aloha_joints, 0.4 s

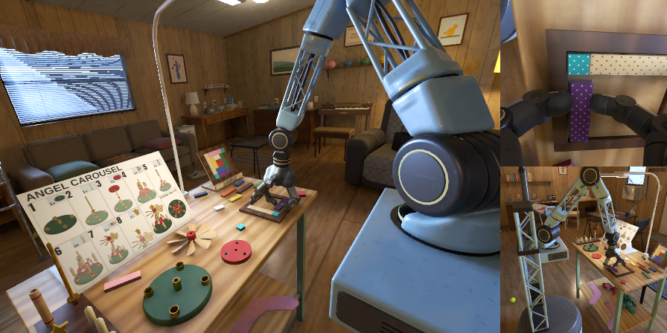R joints 40 33 22 131 -39 15 9, 530 -170 34, 10 0 -100, 99 10 10, 17, tips 0 -24 158, 30 106 171, 0 17 160, -30 106 171. Torso joints 471. Base. Camera 91 484 493, 62 -71 -35, -77 -64 -7
[0.703, 0.577, 0.382, 2.294, -0.674, 0.269, 0.162, 0.11, 0.000, -0.024, 0.158, 0.030, 0.106, 0.171, 0.000, 0.017, 0.160, -0.030, 0.106, 0.171, 0.471, 0.000, 0.000, 0.000]

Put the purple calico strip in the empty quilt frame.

[0.660, 0.588, 0.336, 2.300, -0.697, 0.233, 0.190, 0.02, 0.000, -0.022, 0.157, 0.030, 0.106, 0.170, 0.000, 0.013, 0.158, -0.030, 0.106, 0.171, 0.471, 0.000, 0.000, 0.000]
